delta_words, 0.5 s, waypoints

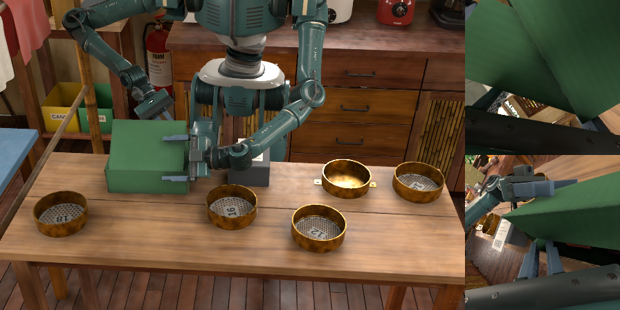R -172 892 1367, 60 58 -55, -80 45 -40, 14. L -177 901 1242, -98 15 16, -1 72 -69, 100. Base. Camera 1010, 0 58 81, 100 -1 0

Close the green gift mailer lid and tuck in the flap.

R left 5 up 11 away 25 tipaway 0 L down 13 away 12 tipnear 16 cw 10 tipright 12 close 1 B500500500
